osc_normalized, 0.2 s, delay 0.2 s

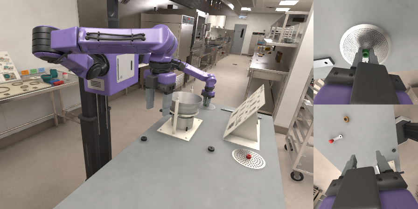R 482 -396 323, 1 0 -100, -94 34 -1, 60. L 572 524 16, 0 0 -100, -89 46 0, 21. Base. Camera 668 -919 567, -32 87 -38, 93 37 6

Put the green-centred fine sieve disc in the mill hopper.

[0.000, 0.000, 0.000, 0.000, 0.000, 0.000, -0.28, -0.024, -0.106, 0.232, 0.002, -0.001, -0.072, 1.00, 0.000, 0.000, 0.000]
